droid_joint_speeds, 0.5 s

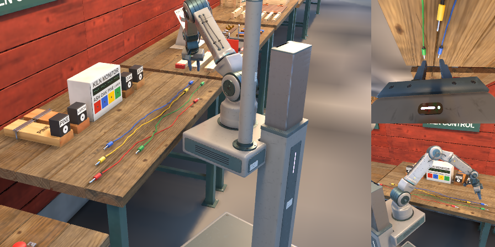R joints 10 45 -29 89 14 31 21, 594 -362 106, 18 -35 -92, 88 48 -1, 32. Torso joints 518. Base. Camera -841 1357 856, 59 -68 -43, -75 -66 0

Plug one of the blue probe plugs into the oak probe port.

[-0.07, 0.32, -0.13, -0.31, 0.06, 0.11, 0.37, 0.71, 0.000, 0.000, 0.000, 0.000]
